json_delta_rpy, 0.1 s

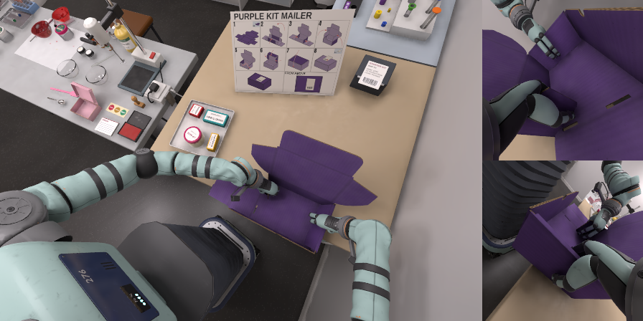R 475 -291 834, 1 -5 -100, -16 99 -6, 23, tips 13 28 102, 17 65 106, 3 64 105. L 459 -87 815, 0 0 -100, -42 91 0, 0, tips 16 -30 104, 19 -41 105, 3 -40 105. Base. Camera 346 -177 1623, 17 29 -94, 62 -77 -13

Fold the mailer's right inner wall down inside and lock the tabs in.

{"right": {"position": {"x": 0.4, "y": -0.9, "z": 0.9}, "grip": 0.00, "thumb": {"thumb_x": 1.0, "thumb_y": 1.8, "thumb_z": -0.9}, "index": {"index_x": 0.0, "index_y": -1.3, "index_z": -0.4}, "middle": {"middle_x": 0.9, "middle_y": -0.8, "middle_z": -1.0}}}
